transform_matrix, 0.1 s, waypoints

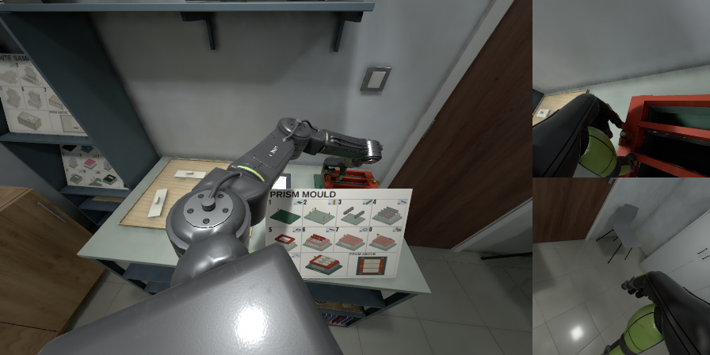R 330 -379 1210, 0 0 -100, 100 1 0, 96, tips 15 -12 123, 21 106 124, 4 106 125, -13 107 122, -28 104 102. L 549 482 906, -2 1 -100, 15 -99 -1, 27, tips 15 -17 124, 14 -75 126, 6 -43 74, -10 -40 66, -22 -39 60. Base. Head 66 43. Camera 55 75 1435, 30 67 -68, 91 -41 0
right matrix: -0.008 1.000 0.004 0.330 1.000 0.008 0.002 -0.379 0.001 0.004 -1.000 1.210; gripper: 0.096; thumb: 0.015 -0.012 0.123; index: 0.021 0.106 0.124; middle: 0.004 0.106 0.125; ring: -0.013 0.107 0.122; little: -0.028 0.104 0.102
left matrix: 0.989 0.146 -0.025 0.549 0.146 -0.989 0.006 0.482 -0.023 -0.010 -1.000 0.906; gripper: 0.027; thumb: 0.015 -0.017 0.124; index: 0.014 -0.075 0.126; middle: 0.006 -0.043 0.074; ring: -0.010 -0.040 0.066; little: -0.022 -0.039 0.060
base: 0.000 0.000 0.000
head: 1.150 0.752

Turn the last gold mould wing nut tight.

right matrix: 0.000 1.000 -0.001 0.331 1.000 0.000 0.000 -0.379 0.000 -0.001 -1.000 1.210
left matrix: 0.990 0.139 -0.020 0.570 0.139 -0.990 0.006 0.467 -0.019 -0.009 -1.000 0.906; gripper: 0.029; thumb: 0.016 -0.016 0.124; index: 0.014 -0.078 0.126; middle: 0.006 -0.044 0.074; little: -0.021 -0.039 0.060
